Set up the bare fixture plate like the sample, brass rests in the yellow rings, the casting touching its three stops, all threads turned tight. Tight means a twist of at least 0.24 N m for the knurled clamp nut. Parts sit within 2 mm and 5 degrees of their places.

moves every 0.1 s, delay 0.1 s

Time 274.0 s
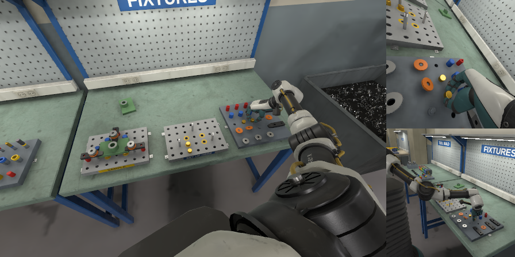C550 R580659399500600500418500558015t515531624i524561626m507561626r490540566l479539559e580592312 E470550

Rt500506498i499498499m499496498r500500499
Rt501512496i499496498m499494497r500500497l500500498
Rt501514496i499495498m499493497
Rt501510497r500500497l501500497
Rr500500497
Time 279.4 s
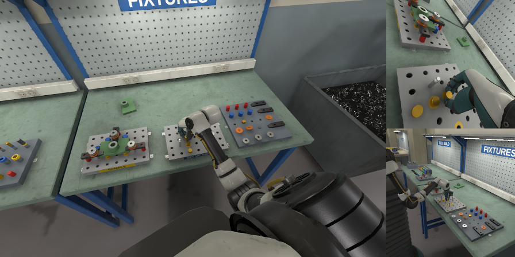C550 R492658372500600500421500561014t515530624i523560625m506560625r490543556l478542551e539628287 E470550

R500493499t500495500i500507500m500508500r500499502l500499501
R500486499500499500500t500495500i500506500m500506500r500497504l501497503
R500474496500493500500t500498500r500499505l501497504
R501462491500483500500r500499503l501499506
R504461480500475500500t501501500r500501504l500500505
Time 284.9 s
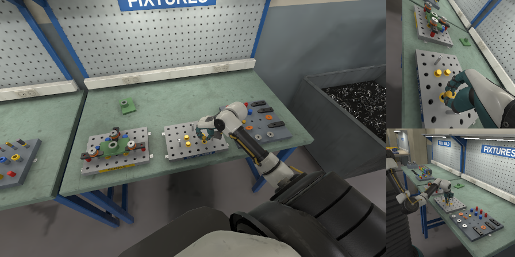C550 R513653366500600500414500551012t516533624i524559625m507561626r490542556l478541551e573618287 E470550

R499508499
R499508499
R499508499
R499505500
R499501500
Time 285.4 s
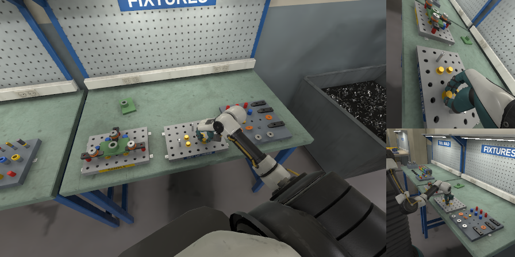C550 R513658366500600500414500551012t516533624i524559625m507560625r490542556l478541551e571620286 E470550

hold
hold
R499499500500503500500t501507498i499497499m499496499
R499499500500505500500t500499500i500499500m500499500
R499498500500504500500t500498500i500502500m500502500
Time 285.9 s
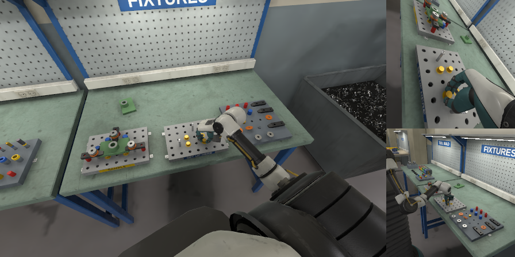C550 R513658366500600500415500553013t516532624i524559625m507561626r490542556l478541551e571620285 E470550

R499496500500502500500t500496500i500504500m501504500
R499490499t500495500i500508500m500508500r500499502l500499502
R499480499t500495500m500506500r501497503l500499504
R501467500t500498500r500499506l500499503
R505457503r500499504l501499505
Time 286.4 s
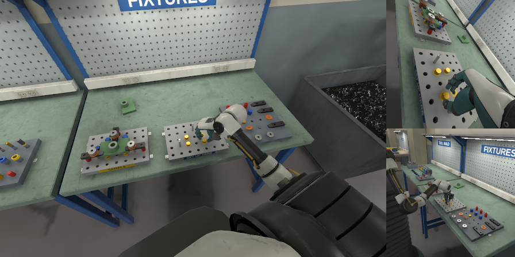C550 R513653366500600500417500555027t516526624i524567625m507568626r490540559l478540554e572619285 E470550

R520461512500499500500m499500500r500500503
R535472521i499500500r500500502l501499504
R546484527499499500500t499500500r500500502l500500502
R549492528500498500500r500500502
R549496529r500500502l500500501
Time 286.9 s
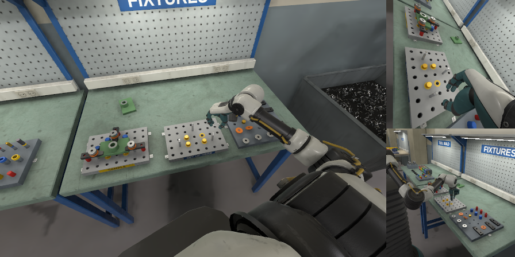C550 R528639375500600500416500554027t515526624i524568625m506568626r490540564l479539559e591598296 E470550

R549498528500499500500r500500502
R548499528500499500500
R549499529
R548501528500499500500
R545504526500499500500
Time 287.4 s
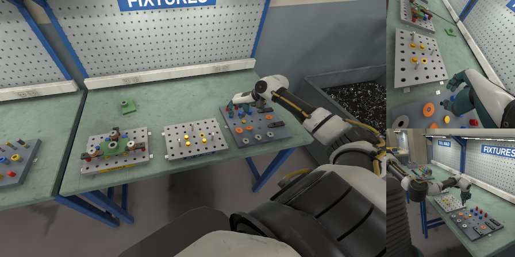C550 R554638390500600500415500552027t515526624i523568625m506568626r490540566l478539560e597583301 E470550

R533511518
R520516511500499499500
R509517504
R501514500
R499510498
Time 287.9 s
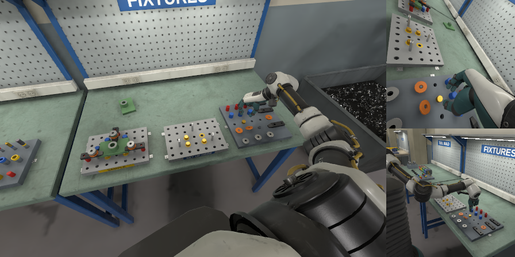C550 R567646397500600500414500551027t515526624i523568625m506568626r490540566l478539560e588589307 E470550

R499508498
R500504499
hold
hold
hold
hold
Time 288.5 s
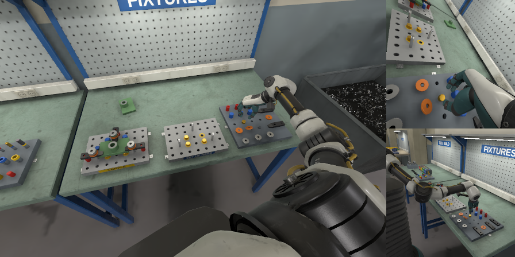C550 R567649397500600500414500551027t515526624i523568625m506568626r490540566l478539560e586591308 E470550

hold
R500497498
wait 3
R500505499
R500512499
R499518499
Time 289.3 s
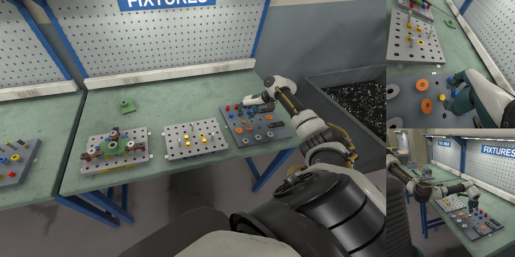C550 R568650397500600500414500551027t515526624i523568625m506568626r490540566l478539560e586591308 E470550

R499519499t500505500i500496500m500494499
R499516499
R500510498i500495500m500495500
R499503498t500504500i500495500m500496500
Rt500504500i500495500m500496500
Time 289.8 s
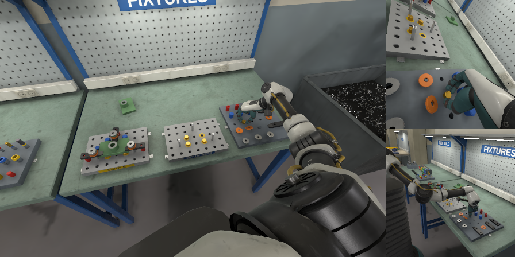C550 R568659397500600500414500551018t515530624i523564625m506563625r490540566l478539560e581596309 E470550

Rt500499500i500495500m500495500
Rt501503499i500499499m500499499
Rt501510497i499497498m500497498r500501498l501500498
Rt502517495i499495498m500495497r500500497l501500497
Ri499493498m500494497r500500497
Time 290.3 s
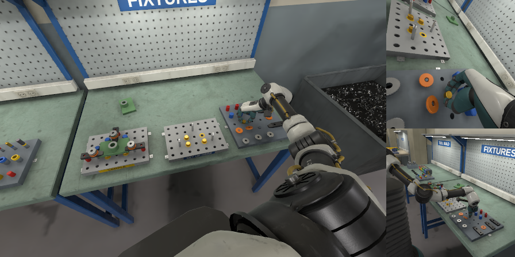C550 R568659397500600500414500551014t515531624i524560625m506560625r490540566l479539559e581596309 E470550

R499494499m500493497r500500497l501500497
R499488499r500500497
R497480498r500500497l500500498
R493472496500501500500r500500497l500500498
R482469491500503500500
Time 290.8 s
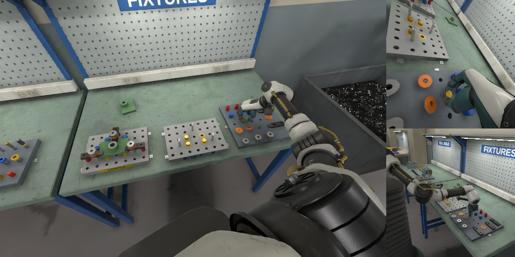C550 R567655397500600500414500551012t515533624i524560625m506560625r490540561l479539555e583594308 E470550

R467472486500504500500r500501497l500501498
R455480481500504500500
R449488479500504501500
R449494479500504501500r499501499l500501499
R448497479500504500500
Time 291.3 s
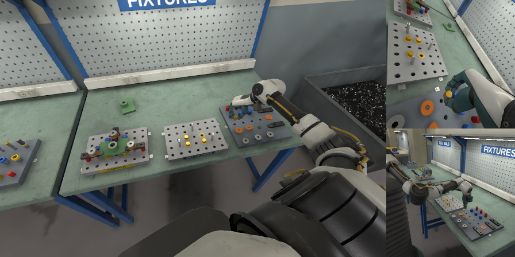C550 R550644390501600500417500556012t515533624i524560625m506560625r490541557l479540552e592591302 E470550

R448499479500504500500
R448499480500504501500r500502499l500501499
R450500480500504501500
R453502481500503500500
R459506483500503500500
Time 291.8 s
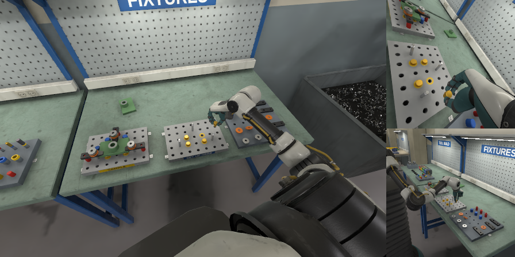C550 R525644381500600500421500562012t515533624i524560625m506560625r490543556l478542551e580608296 E470550

R469509488500502500500
R480511492500502500500
R491511496
R497509498
R499508499
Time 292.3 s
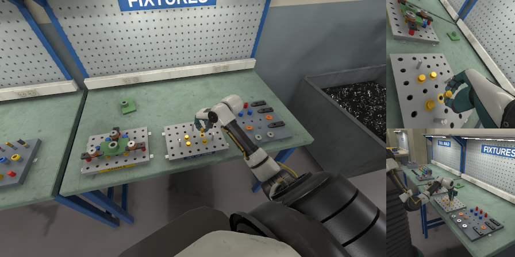C550 R511649375500600500424500565012t515533624i524560625m506560625r490543556l478542551e564620292 E470550

R499506499
hold
hold
hold
R501502500
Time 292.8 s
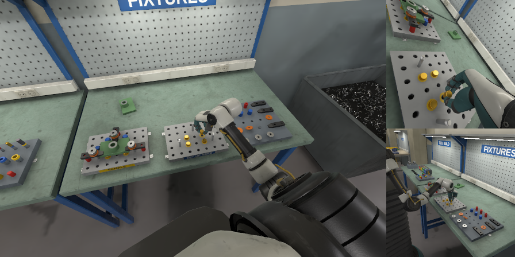C550 R511652375500600500424500565012t515533624i524560625m506560625r490543556l478542551e563621290 E470550

R501506501
R501508501
R500508500
R499508499
R499507499
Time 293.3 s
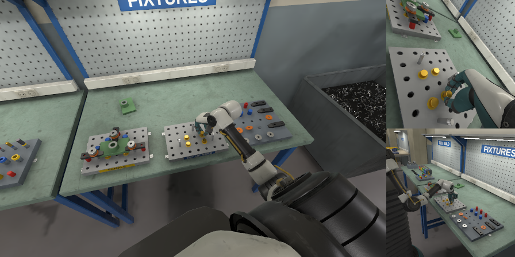C550 R511656376500600500424500565012t515533624i524560625m506560625r490543556l478542551e562622290 E470550

R499504499
hold
hold
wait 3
R499499500
hold
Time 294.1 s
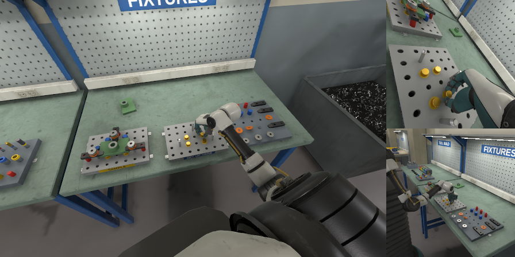C550 R511658376500600500424500565012t515533624i524560625m506560625r490543556l478542551e562623289 E470550

R499499500
hold
hold
R499499500500503499500t500507498i499496499m500497499
R499499500500505499500t500501500i500500501m500499500
R499498500500505500500t500498500i500502500m500502500
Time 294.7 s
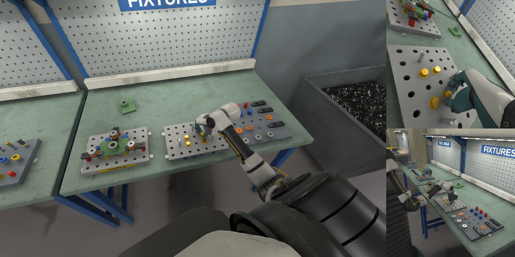C550 R511658376500600500425500567013t515532624i524560625m506560625r490543556l478542551e561623289 E470550

R499497500t500500499i500501500m500501500
R499490499t500498499i500502499m500503499
R500481500t500496500i500504500m500504500
R504469503500499500500t500492500i500507500m500507500r500498503l501498502
R510461508t500494501i500506500r500497504l500499503
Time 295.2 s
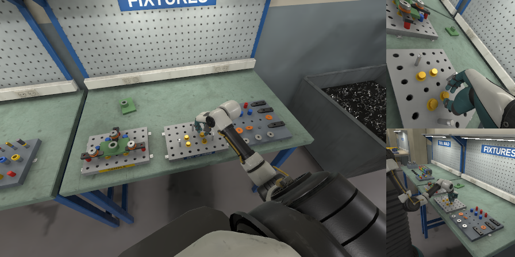C550 R512653376500600500428500569021t515528624i524564625m506565625r490543556l478542551e562622289 E470550

R522462516500498500500m500504500r500499505l501498506
R532469525i500502500r500499503l500499503
R539481531500499500500r500500502l501498503
R541490532500499500500r500500502l501499503
R543496533r500500502
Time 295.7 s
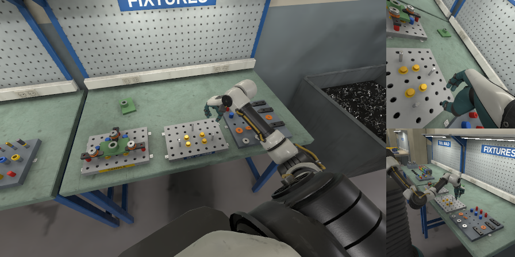C550 R526639387500600500426500567032t515523625i524570625m507570625r490540562l479539557e575609300 E470550

R542498533500498500500r500500502
R540500532r500500502
R537502529r500500502
R531506523501499499500l500500501
R523509517r500500501
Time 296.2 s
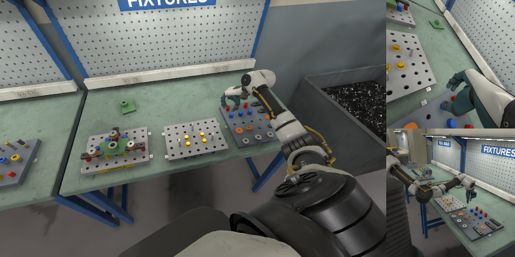C550 R547640404500600499424500565032t515523625i524570625m507570625r490540565l479539559e577599310 E470550

R513511509
R505510503
R500509499
R499507498
R499503498500500500500
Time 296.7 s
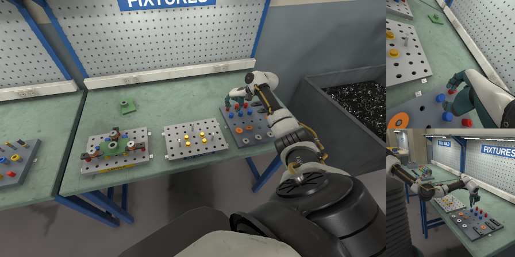C550 R552646407500600500424500565032t515523625i524570625m507570625r490540566l479539560e573598314 E470550

hold
R499498499
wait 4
R500497498
hold
hold
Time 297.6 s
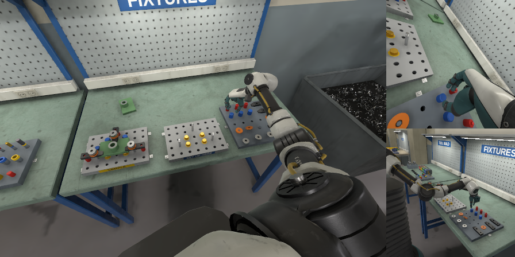C550 R552647407500600500424500565032t515523625i524570625m507570625r490540566l479539560e572598314 E470550

hold
R500505498
R500512498
R500518498
R500518499t500506500i500495500m500496500
R500515499
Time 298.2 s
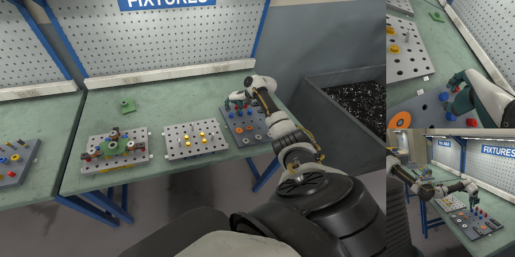C550 R552651407500600500424500565032t515523625i524570625m507570625r490540566l479539560e571600314 E470550

R500510499t500506500i500495500m500496500
R499504499t500505500i500495500m500496500
Rt500505500i500495500m500496500
Rt500500499i499494500m500496501
Rt500505498i499498499m500499499
